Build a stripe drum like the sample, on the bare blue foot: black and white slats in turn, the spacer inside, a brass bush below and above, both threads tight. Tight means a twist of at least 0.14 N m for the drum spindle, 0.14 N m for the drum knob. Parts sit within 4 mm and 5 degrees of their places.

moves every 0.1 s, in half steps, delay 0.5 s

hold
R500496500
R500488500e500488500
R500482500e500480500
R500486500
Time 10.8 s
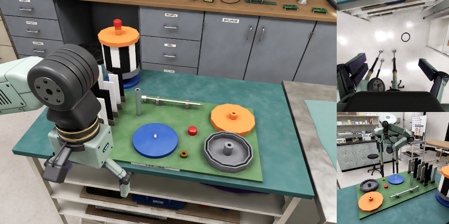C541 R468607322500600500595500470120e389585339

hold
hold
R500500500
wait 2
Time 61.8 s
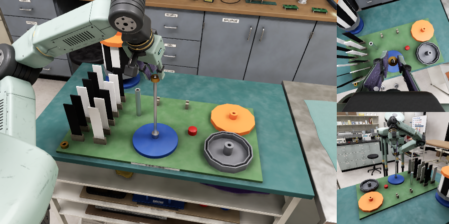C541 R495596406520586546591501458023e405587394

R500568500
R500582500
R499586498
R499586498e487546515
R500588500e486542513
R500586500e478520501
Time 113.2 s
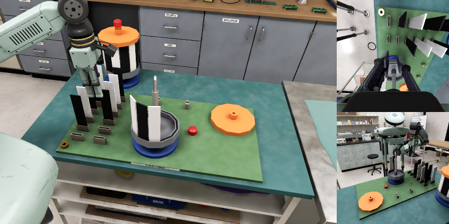C541 R444616411505600499510500600021e366594375

R496500502501500502500
hold
hold
R500506500
R500514500
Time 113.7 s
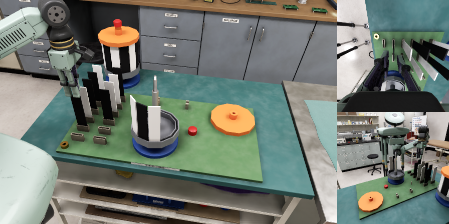C541 R429621418501600499515501599021e361595370

R500528500
R503538501e488502488
R502540499e491486480
R500532500
R500524500
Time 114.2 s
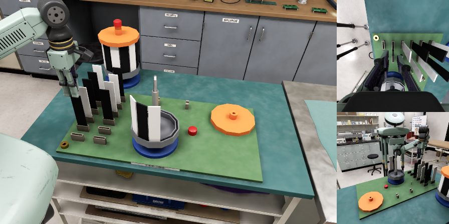C541 R429621418500600500516500599021e361596370

R501518502502500499500
hold
hold
hold
R500500500500500500479
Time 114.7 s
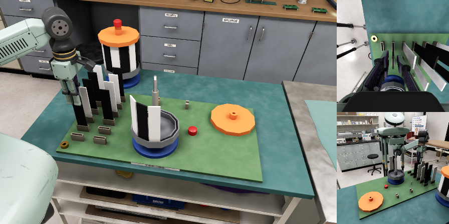C541 R429630418500600500516500599021e359596368

hold
hold
hold
hold
hold
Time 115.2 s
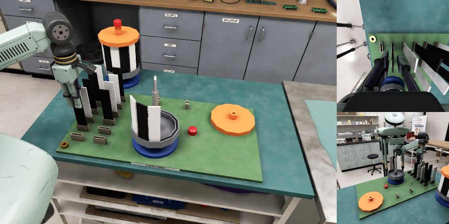C541 R429632418500600500515500599021e358596368

hold
hold
hold
hold
R500488500
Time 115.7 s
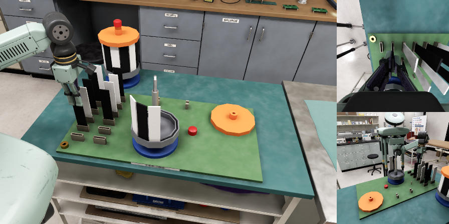C541 R429632418500600501515500599003e358596368

R500470500
R500444500
R502426499
R510422493498498501500
R520428487500494500500
R543444474500490500500
R564466461500486500500
R584482448500480500500e539466513
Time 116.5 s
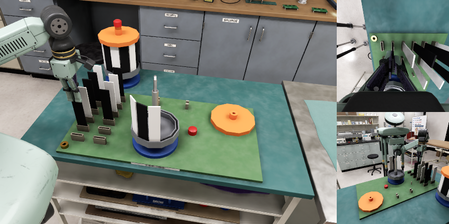C541 R429624418500600501516499599003e361592367

R594494441500478500500e542484530
R598500439500476500500e550496544
R599502437497476499500e558500551
R599500437499478498500e565502552
R601500436499478498500e574502555
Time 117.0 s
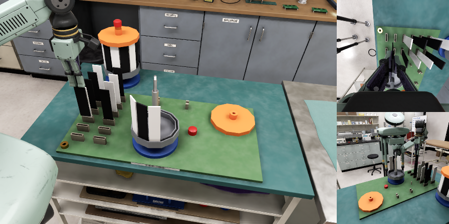C541 R440609411500600500507500600003e369581369

R601502436499478498500e584504552
R598500439499478498500e588502546
R599500447499478498500e596498539
R602500459500476500500e605500534
R597502483500474500500e600504528
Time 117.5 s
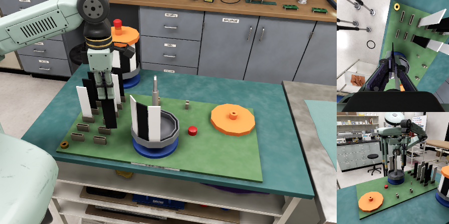C541 R466609394499600501486499599003e386580381

R588502507499474498500e592512525
R568502525501476497500e564510516
R546504534501478497500
R524504533501486497500
R508502527502490499500
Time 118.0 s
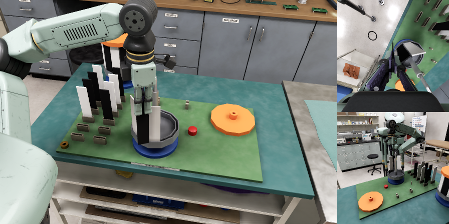C541 R492609381499600500465500594003e412580391

R500502515500496500500
hold
hold
hold
R496500506
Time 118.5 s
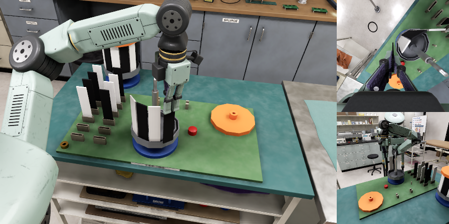C541 R506609387500600500449500586003e422581393

R492500512502500499500
R489502516
R490502513
R495504509
R499508503
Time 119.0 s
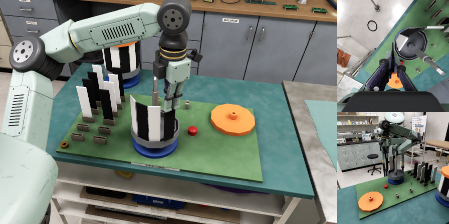C541 R506610389500600500448500585003e422581393

R500516500
R500522500
R500526500
R500526500
R500518500
